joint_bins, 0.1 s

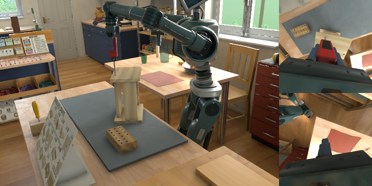R joints 82 114 -64 132 -74 102 -42, 219 -437 350, 0 1 -100, 88 -47 0, 0. L joints 123 25 -105 77 -63 95 46, 508 130 457, 4 0 -100, -6 -100 0, 42. Torso joints 472. Base. Camera 328 1536 737, 3 -93 -37, -100 -1 -5

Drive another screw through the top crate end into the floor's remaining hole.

128 128 128 128 128 128 128 0 128 128 128 128 128 128 128 74 128 128 128 128
